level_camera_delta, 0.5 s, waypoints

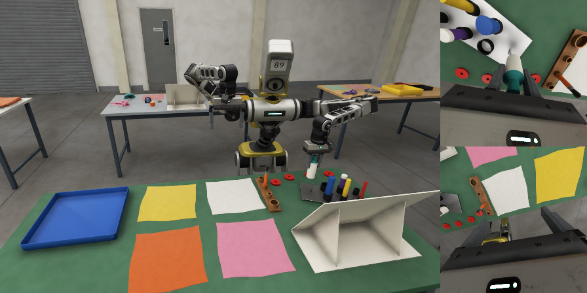R 30 360 922, 0 100 0, -99 0 -11, 110. L 443 575 971, -1 100 0, -99 -1 -13, 37. Base. Camera 738, 0 44 90, 100 -1 0

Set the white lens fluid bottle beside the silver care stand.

R500500500 L585514511500500500493 B500500500
